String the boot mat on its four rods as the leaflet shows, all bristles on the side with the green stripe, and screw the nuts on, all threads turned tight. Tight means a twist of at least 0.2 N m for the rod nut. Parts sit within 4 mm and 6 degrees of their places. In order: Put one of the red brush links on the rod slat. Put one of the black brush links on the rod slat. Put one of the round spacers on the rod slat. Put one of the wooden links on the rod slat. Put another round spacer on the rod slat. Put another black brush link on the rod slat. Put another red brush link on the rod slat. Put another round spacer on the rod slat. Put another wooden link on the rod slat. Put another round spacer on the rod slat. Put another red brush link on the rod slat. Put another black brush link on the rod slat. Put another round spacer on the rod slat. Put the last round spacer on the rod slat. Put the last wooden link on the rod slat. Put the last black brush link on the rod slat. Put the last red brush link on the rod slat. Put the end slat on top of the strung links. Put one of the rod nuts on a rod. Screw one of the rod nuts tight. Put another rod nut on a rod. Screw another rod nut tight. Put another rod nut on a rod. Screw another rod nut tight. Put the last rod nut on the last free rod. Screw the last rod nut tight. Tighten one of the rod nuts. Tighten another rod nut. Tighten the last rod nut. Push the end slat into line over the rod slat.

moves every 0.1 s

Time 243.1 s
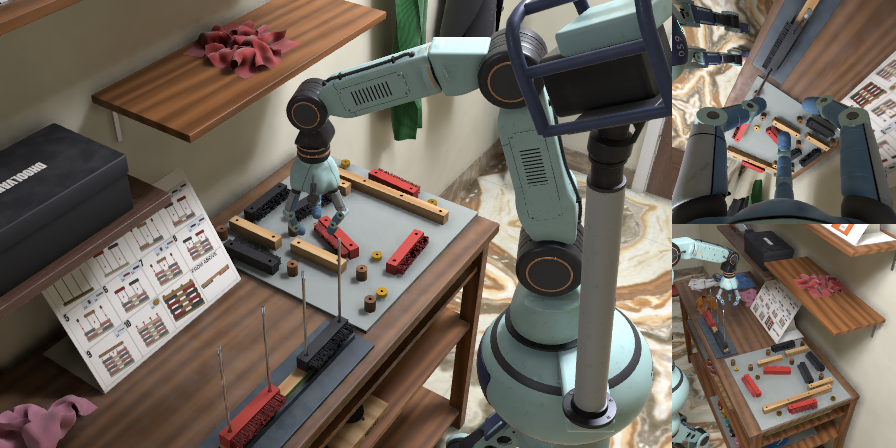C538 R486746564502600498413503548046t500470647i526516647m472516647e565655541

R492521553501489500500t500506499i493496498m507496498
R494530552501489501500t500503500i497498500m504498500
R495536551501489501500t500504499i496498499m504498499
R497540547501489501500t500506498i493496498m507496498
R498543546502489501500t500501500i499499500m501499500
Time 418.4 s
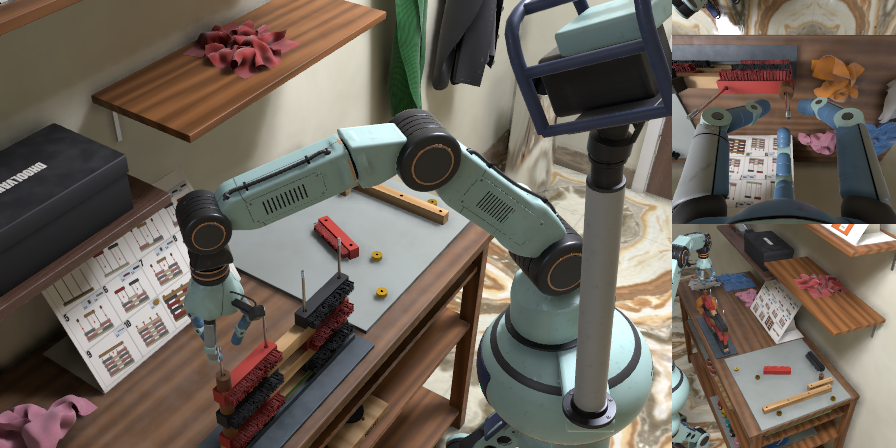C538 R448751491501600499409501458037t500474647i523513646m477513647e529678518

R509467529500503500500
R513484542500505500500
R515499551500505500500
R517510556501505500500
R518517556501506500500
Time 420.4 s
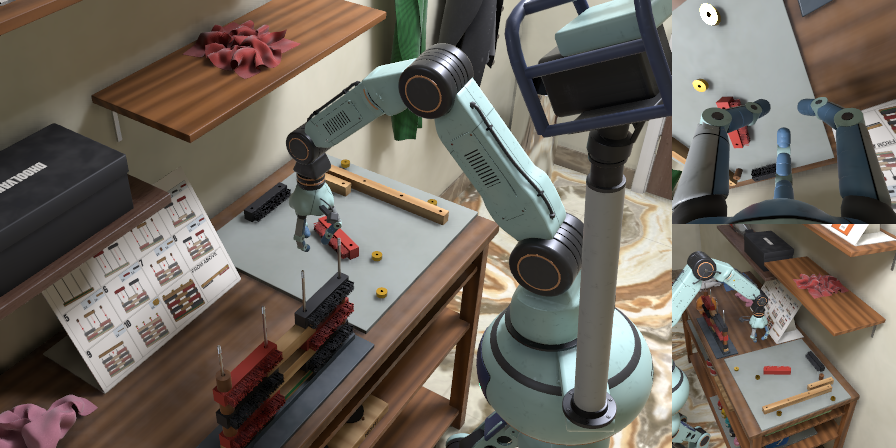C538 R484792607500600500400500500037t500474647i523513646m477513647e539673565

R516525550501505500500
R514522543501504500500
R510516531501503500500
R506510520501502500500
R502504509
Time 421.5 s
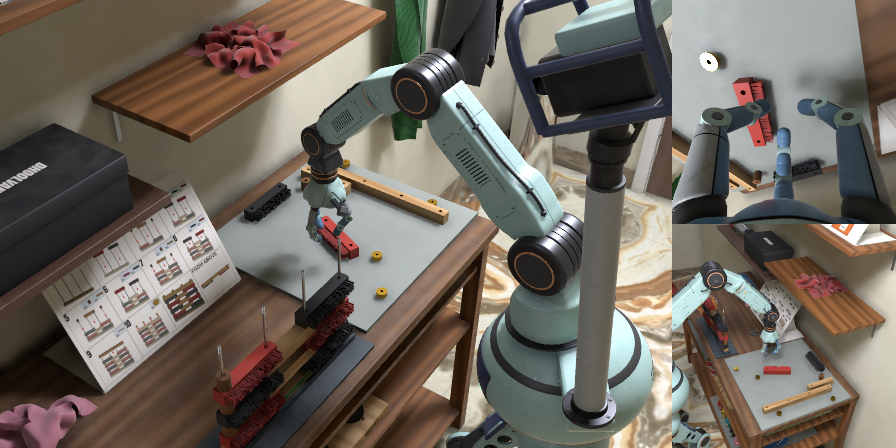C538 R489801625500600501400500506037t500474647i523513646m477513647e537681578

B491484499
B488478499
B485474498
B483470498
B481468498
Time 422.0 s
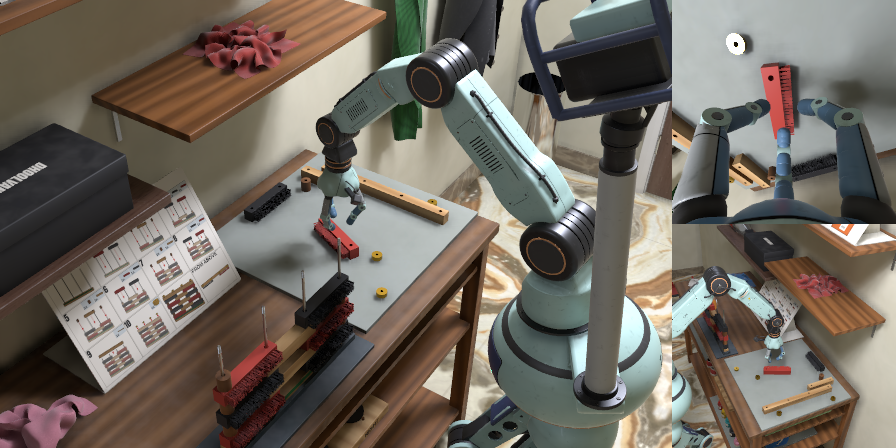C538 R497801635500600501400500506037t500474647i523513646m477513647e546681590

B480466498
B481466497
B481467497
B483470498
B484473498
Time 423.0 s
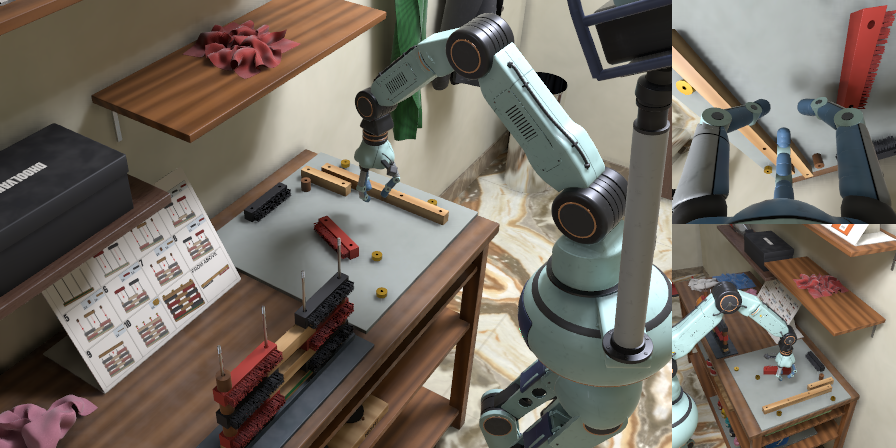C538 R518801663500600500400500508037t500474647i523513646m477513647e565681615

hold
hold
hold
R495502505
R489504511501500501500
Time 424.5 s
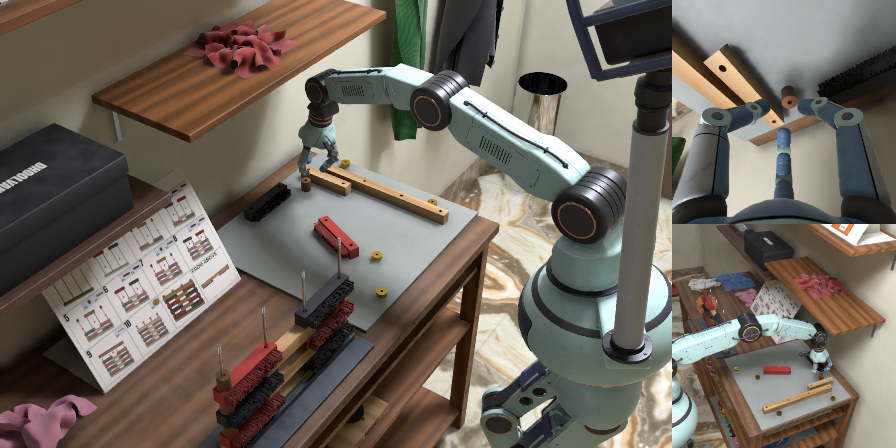C538 R479805697486598513401484507037t500474647i523513646m477513647e550722632

R492500507
hold
hold
hold
hold
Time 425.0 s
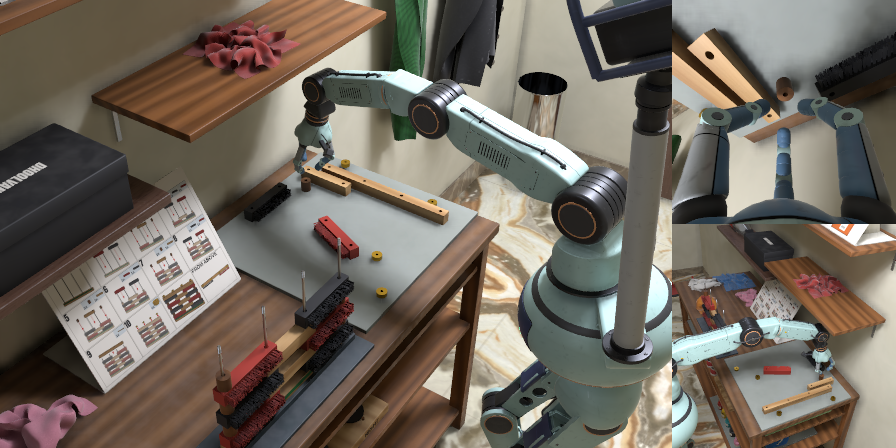C538 R477805699484598514402483507037t500474647i523513646m477513647e550725632

hold
hold
R499504500
R498510500501500501500
R497518500
R497522499501500501500
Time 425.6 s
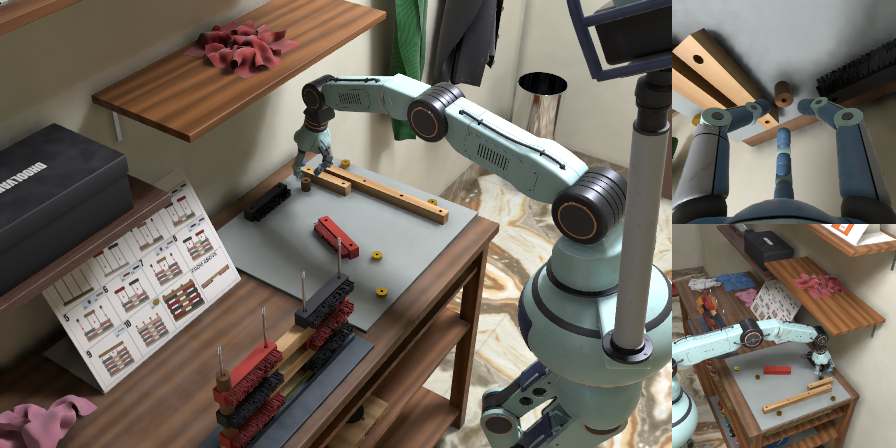C538 R476810699483597515402482507037t500474647i523513646m477513647e549727632

R498524499
R499521500
R500516500
R499509501
R500504500
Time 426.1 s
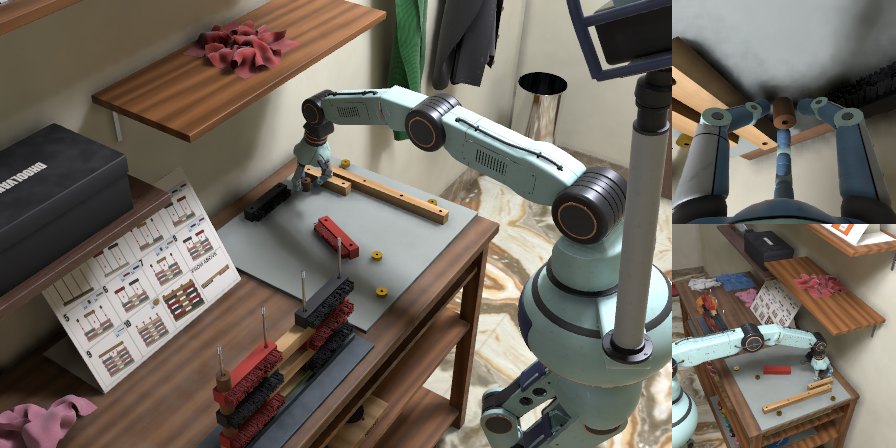C538 R476819699482597516402481507037t500474647i523513646m477513647e549734633

hold
hold
hold
Rt500505500i496498500m505497500
hold
Rt500505500i496498500m505497500
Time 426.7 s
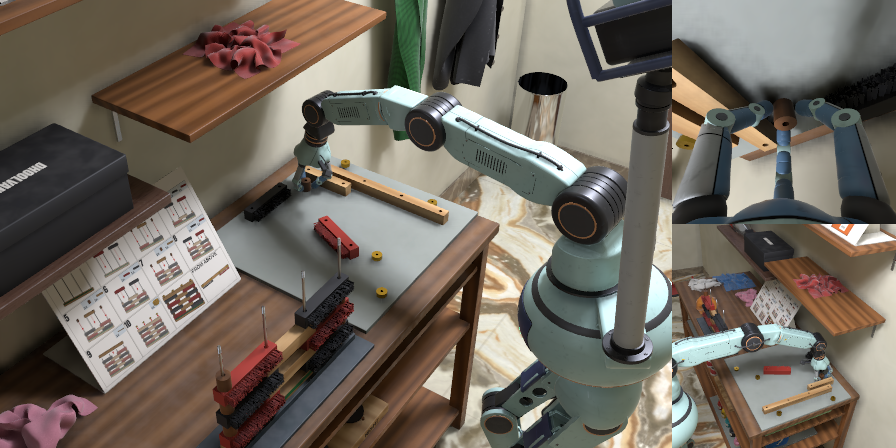C538 R476819699482597516402481507030t500477647i521512647m480511647e549733633

Rt500505500i496498500m505497500
Rt500505500i496498500m505497500
Rt500505500i496498500m505497500
Rt500501500i499499500m502499499
Rt500503498i495497498m505497497
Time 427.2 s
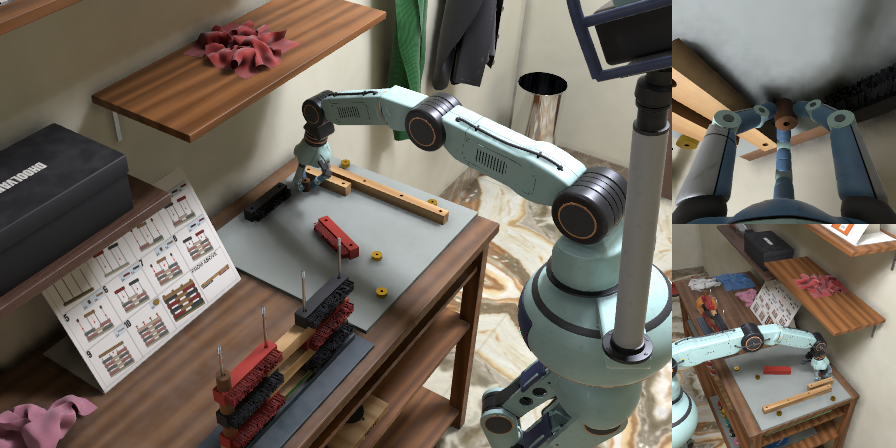C538 R476819699482597516402481507022t500482647i518510647m484509648e549733633

hold
hold
Rm504499498
hold
hold
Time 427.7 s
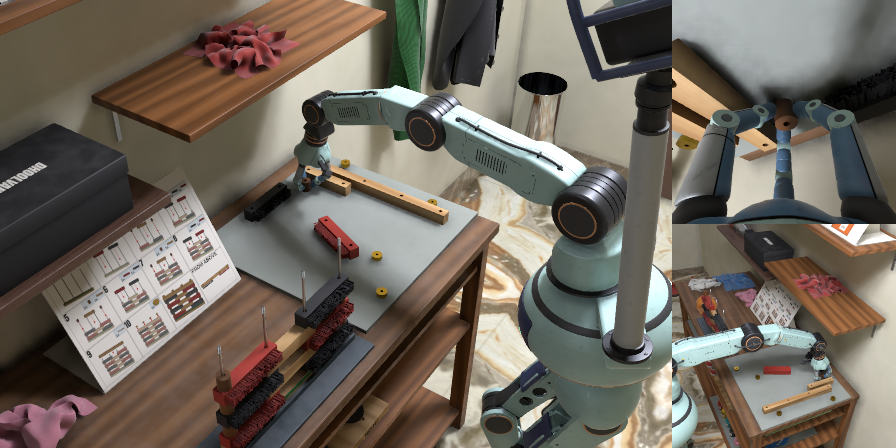C538 R476819699482597516402481507021t500482646i518510647m485508646e549733633

R500493500
R500486499
R503478491500499500500
R505473480500498500500
R508475466500497500500
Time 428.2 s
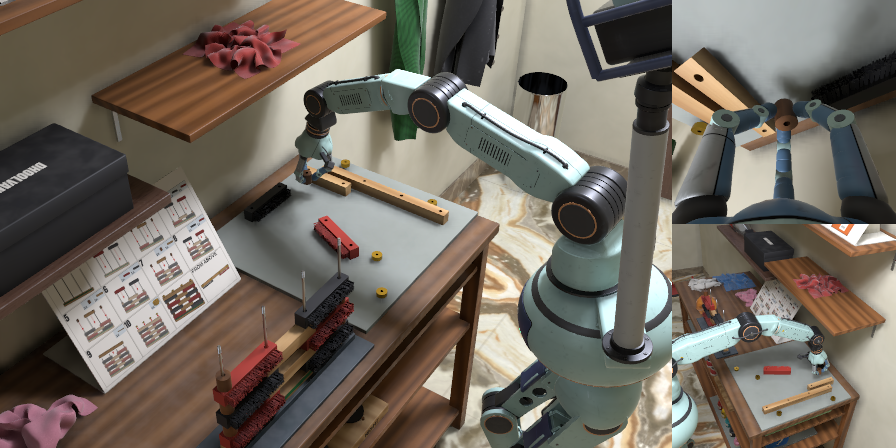C538 R477809693482597516402481505021t500482646i518510647m485509646e549720630

R511480455499496500500
R512481448499495499500
R512483445499494499500
R510483445499494499500
R509480445499495499500
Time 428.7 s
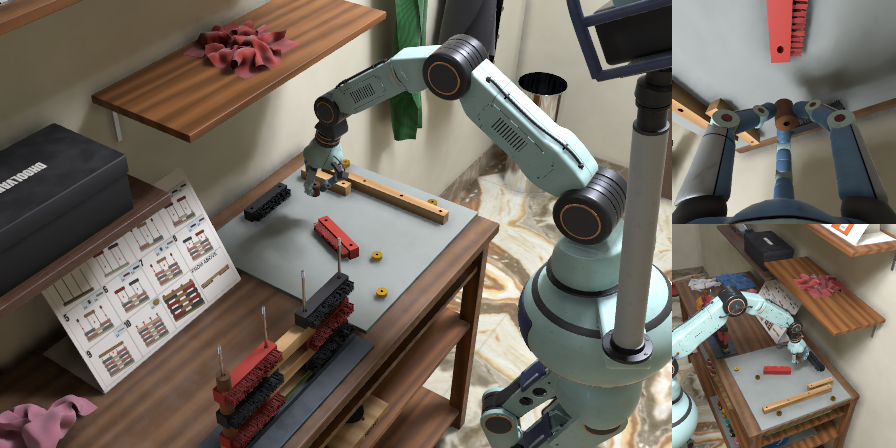C538 R483798664480597513402481495021t500482646i518510647m485509646e554692614

R507478446499495499500
R506476445499494499500
R504475447499495499500
R502474448499495499500
R502472448498494499500
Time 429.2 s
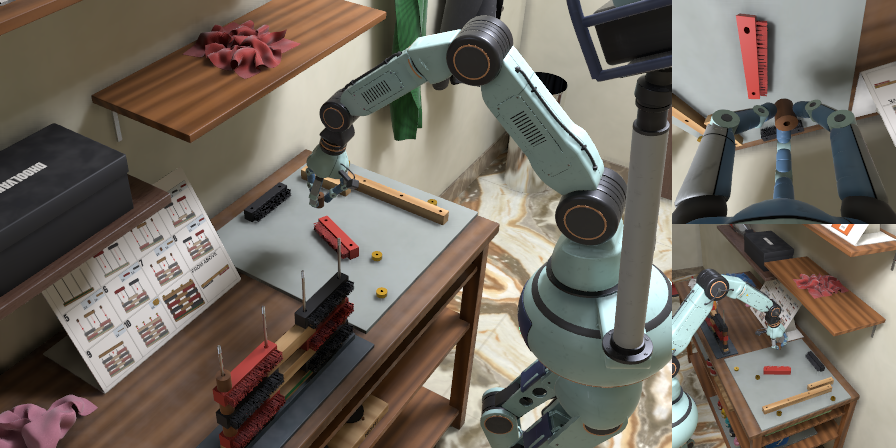C538 R486784634480597511403481485021t500482646i518510647m485509646e562675597

R501470448499494499500
R500470448499495499500
R499470448499495500500
R500470450499494500500
R500469449499494499500
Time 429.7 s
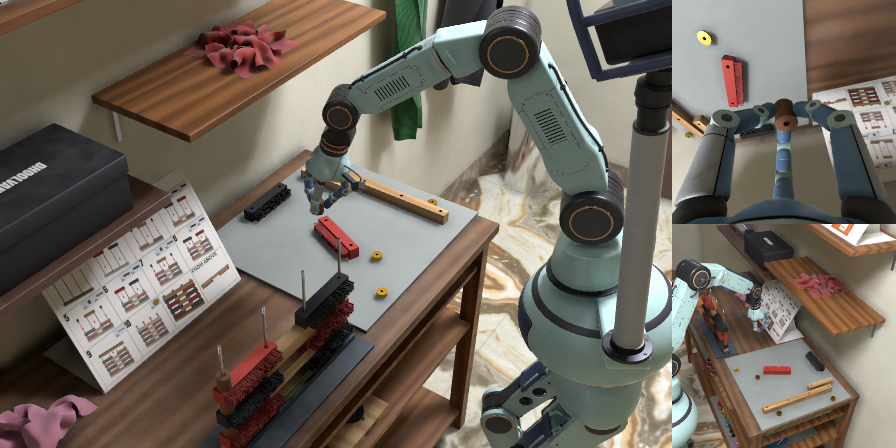C538 R486769609479597508405481476021t500482646i518510647m485509646e572664583

R500470449499495499500
R500470450499495500500
R502471450499494500500
R503472448498494500500
R504473448498495500500t500502499i495497497m503499499
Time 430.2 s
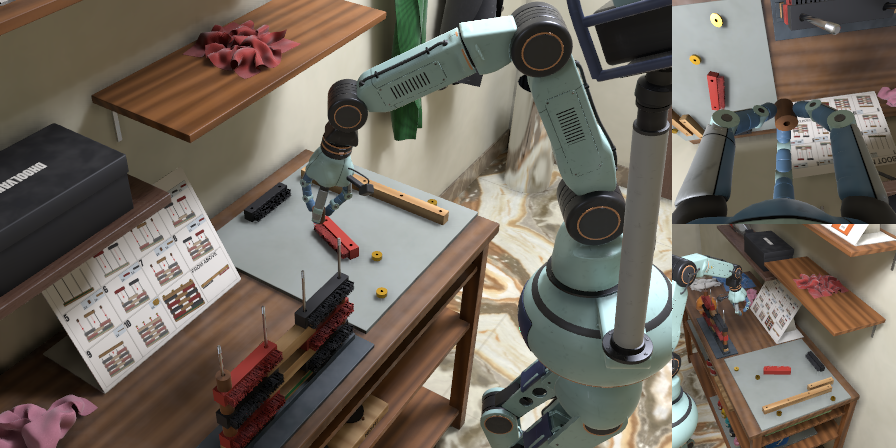C538 R487753580478597505408481466021t500482646i518510647m485509646e582658574

R505475449499495500500
R507478452499495500500
R508482456499495500500
R505488469
R503493482499498499500
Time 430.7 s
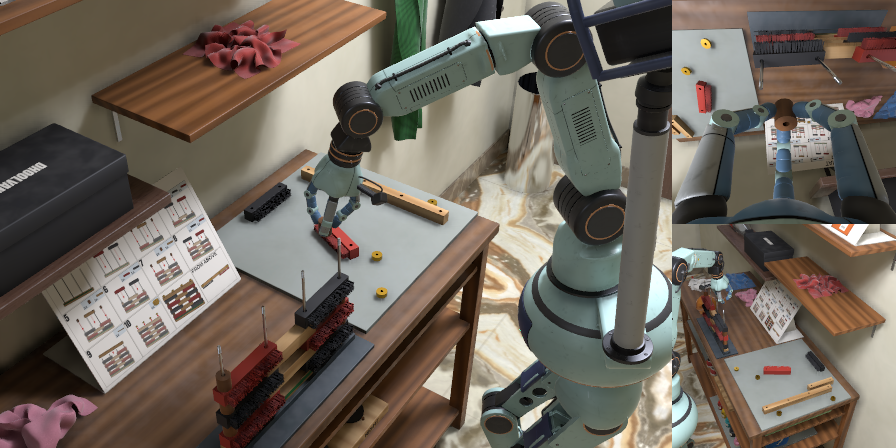C538 R491742556477597503411481459021t500482646i517510646m485508646e587656570

R501497492
R500500498500500500500
hold
hold
hold
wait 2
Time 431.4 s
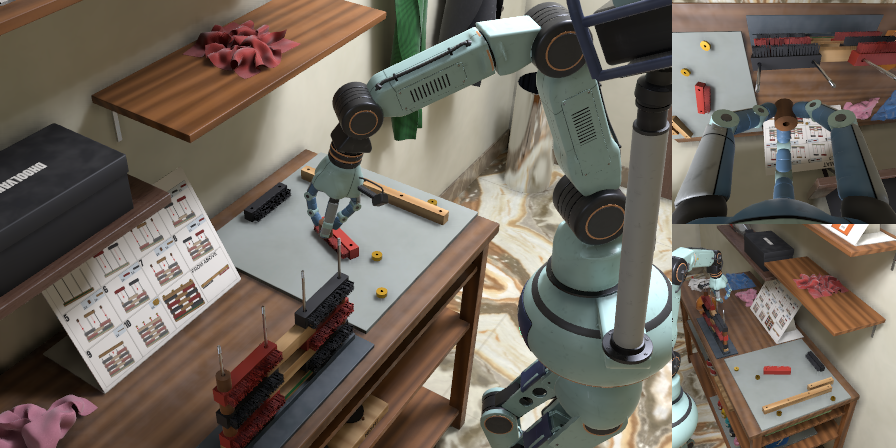C538 R491741554478598503411481459021t500482646i517510646m485508646e587656569

R503501503
R507503507
R512506511
R514509513501500499500
R511510511
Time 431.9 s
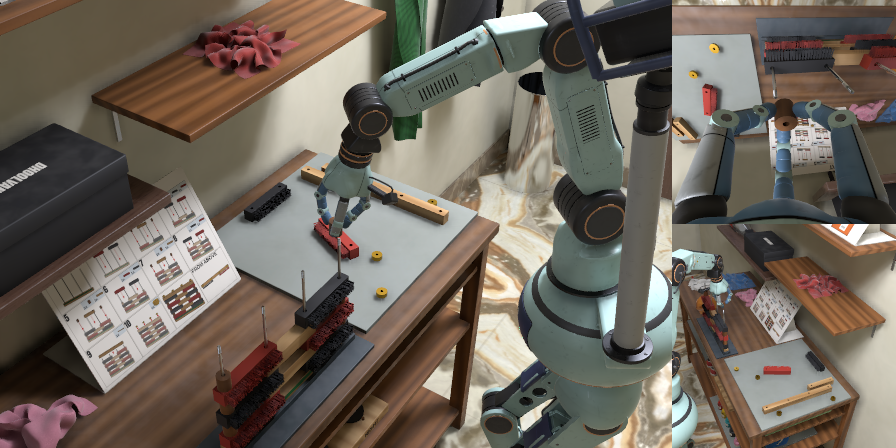C538 R496744559479598503411482458021t500482646i517510646m485508646e591655571

R507510507
R503509503
R501506501501500500500
hold
hold
hold
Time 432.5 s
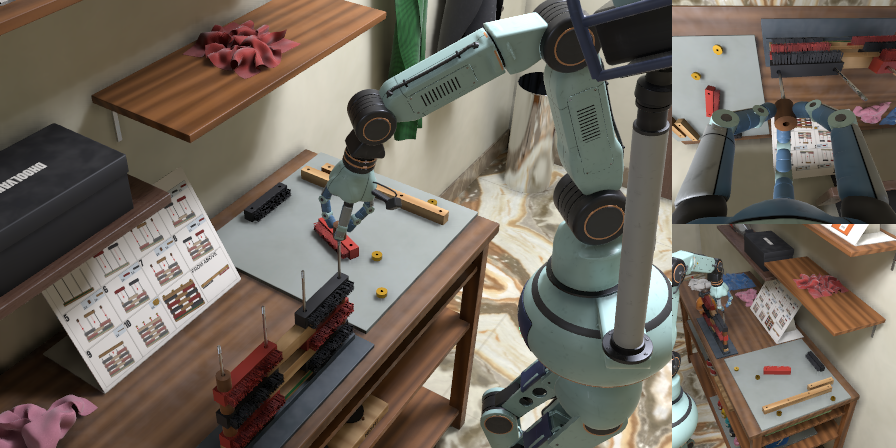C538 R498748560479598504411482458021t500482646i517510646m485508646e591655571

R499501500
R499503500
R500505500
R500505500
R500505500
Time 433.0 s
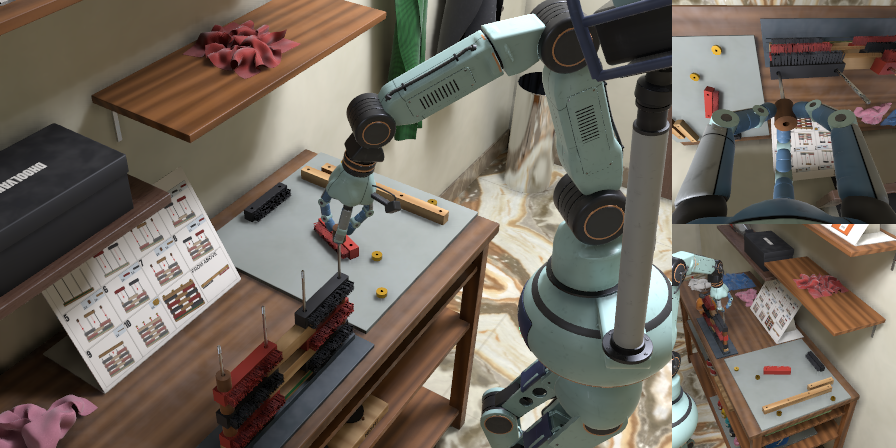C538 R498750560479598504411482458021t500482646i517510646m485508646e591655571

R500505500
R500505500
R500505500
R500504500
hold
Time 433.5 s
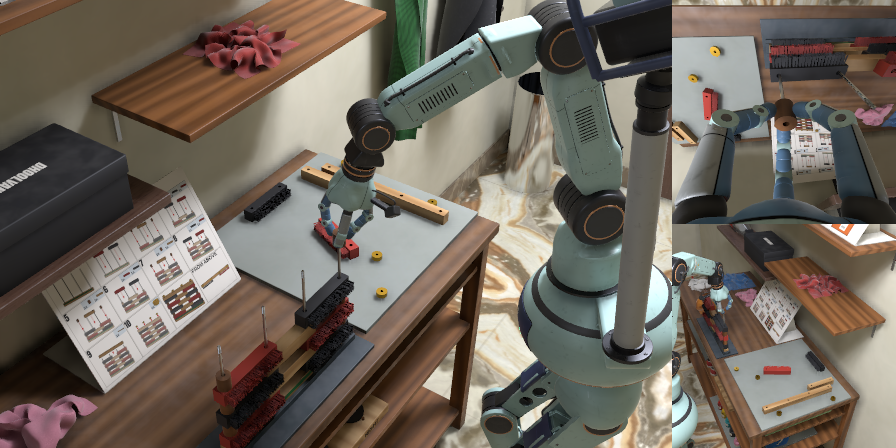C538 R497752560479598504411482458021t500482646i517510646m485508646e590655571

hold
hold
R500504500
R500510500
R500519500
R500526500
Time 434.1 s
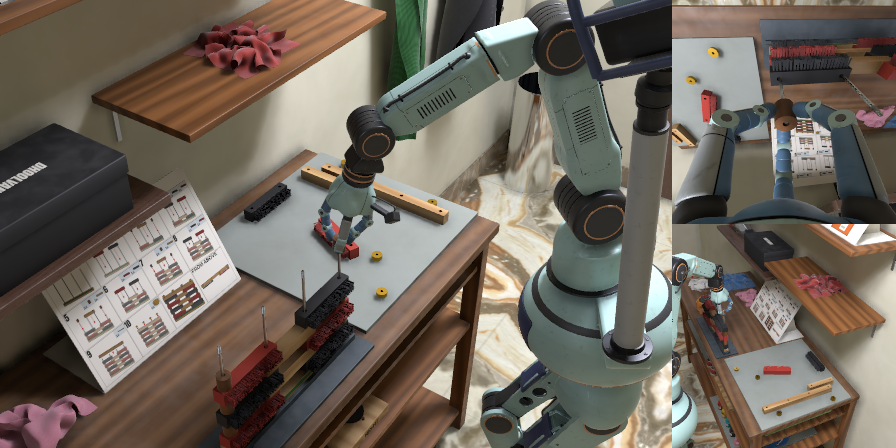C538 R498757560479598504411482458021t500482646i517510646m485508646e588656570

R500530500
R500530500
R500527500
R500523500
R500515500
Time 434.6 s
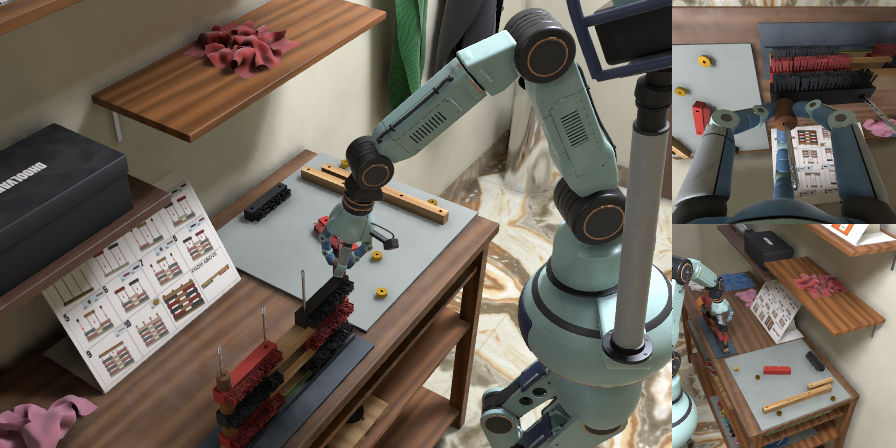C538 R498771560479598504411482458021t500482646i517510646m485508646e580659569

R500507500
hold
hold
hold
Rt500501500i498498499m501500500
Rt500501500i499500500m501500500
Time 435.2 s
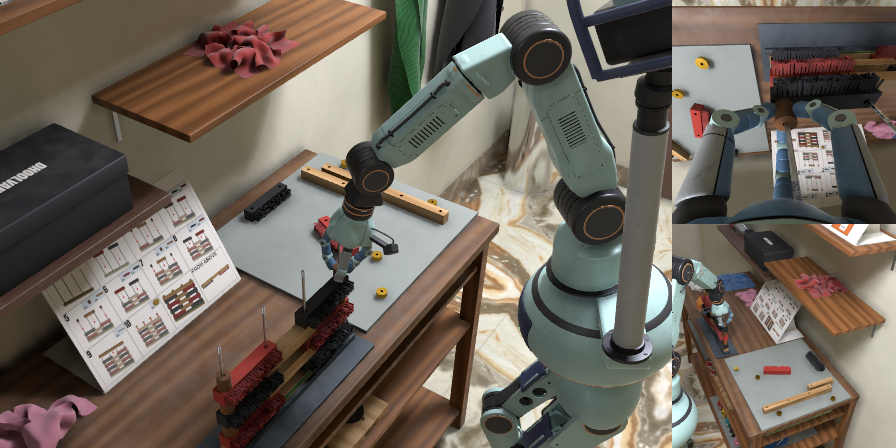C538 R498774560479598504411482458021t500482646i517510646m484509647e579660569

Rt500498500i502501500m498501500
Rt500496500i504502500m496502500
Rt500493500i506503500m493504500
Rt500494500i504503500m494504500
Ri502501500
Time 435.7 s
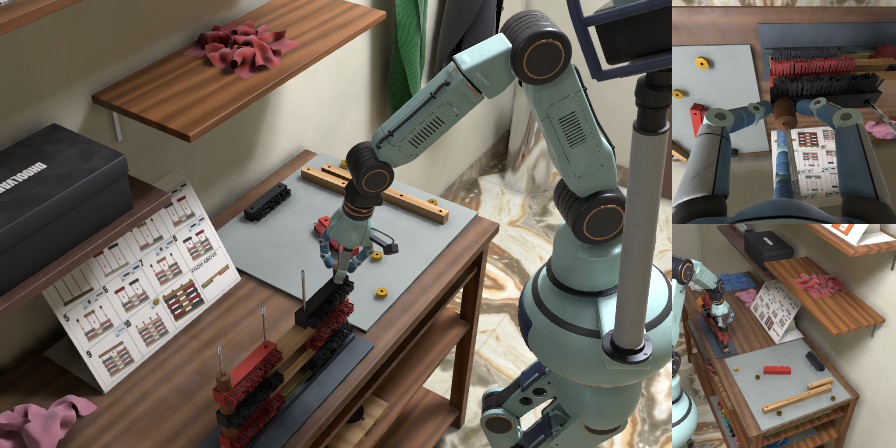C538 R498774560479598504411482458034t500475646i523513646m479512647e579660569

hold
hold
hold
R500493500
R500484500
R500469500
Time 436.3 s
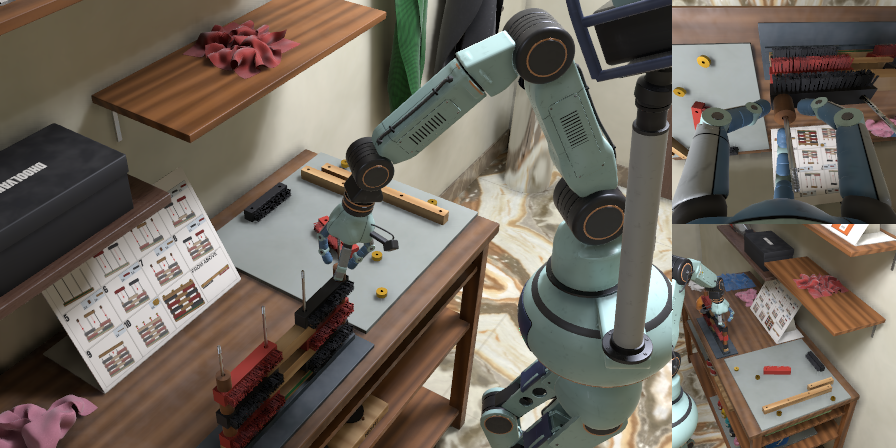C538 R498770560479598504411482458036t500474646i523513646m477513647e581659570

R500457501
R501450504
R501452510500499500500t500494500i505503500m495503500
R500465523500498499500t500492500i506504500m494504500
R500481536501497498500
